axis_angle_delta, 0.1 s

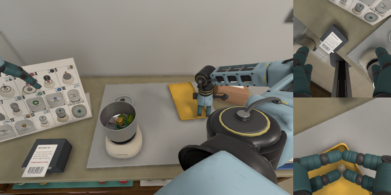R 201 -580 39, -22 -10 -97, -40 92 0, 0, tips 19 -7 108, 19 7 108, -19 9 109, -19 -10 108. L 577 0 332, 0 0 -100, 0 -100 0, 112, tips 19 66 131, 19 -66 131, -19 -66 131, -19 66 131. Base. Head -46 46. Camera 109 -61 608, 48 -50 -72, -72 -69 0

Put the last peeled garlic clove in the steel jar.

right position: -0.6 1.3 1.8; rotation: 0.47 0.88 0.03 0.1; thumb: 0.0 0.0 0.0; index: 0.0 -0.1 -0.1; middle: 0.0 -0.2 -0.1; ring: 0.0 0.2 -0.1
left position: 0.0 0.0 0.0
base: 0.0 0.0 0.0
